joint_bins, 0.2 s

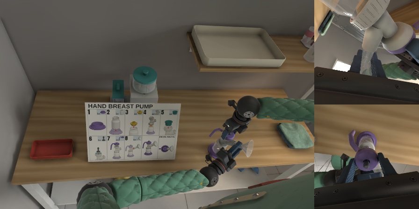R joints 23 73 -59 130 -126 76 49, 458 -377 174, 0 0 -100, 12 -99 0, 55. L joints 32 6 -101 88 -111 -39 77, 396 -406 151, 31 -90 30, 34 39 85, 22. Torso joints 909. Base. Camera 117 240 1014, 55 -33 -77, -37 -92 12

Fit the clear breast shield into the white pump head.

128 128 128 128 128 128 128 104 130 129 127 126 127 127 131 0 128 128 128 128
